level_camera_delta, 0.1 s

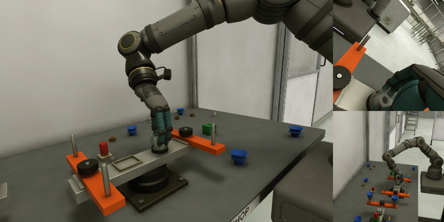R -22 149 384, 0 100 1, 37 1 -93, 29, tips 13 18 104, 18 59 105, 4 60 105. Base. Camera 247, -1 23 97, 100 6 0

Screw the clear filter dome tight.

R500500499499569501485t501513497i499493498m500495499 B500500500
